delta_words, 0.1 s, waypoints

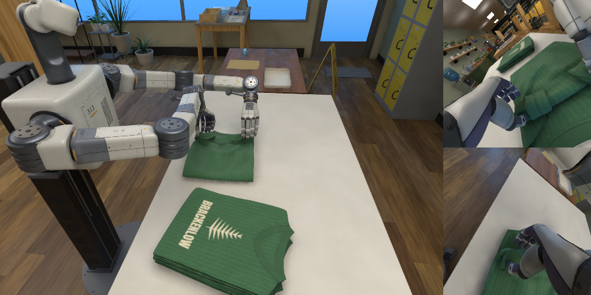R -116 649 988, -6 98 -19, 34 20 92, 44, tips 15 17 124, 21 77 125, 4 77 125, -12 77 122, -28 79 109. L 83 649 957, -3 96 -27, 12 27 95, 43, tips 14 -18 125, 21 -76 126, 4 -76 125, -12 -77 122, -28 -78 110. Base. Camera 711, -2 60 80, 100 3 0

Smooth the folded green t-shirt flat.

R up 5 away 1 tipaway 1 cw 1 open 4t500498500i500502500m500502500r500502500l500502500 L up 5 tipaway 1 ccw 1 open 4t500503500i500497500m500497500r500497500l500497500 B500500500
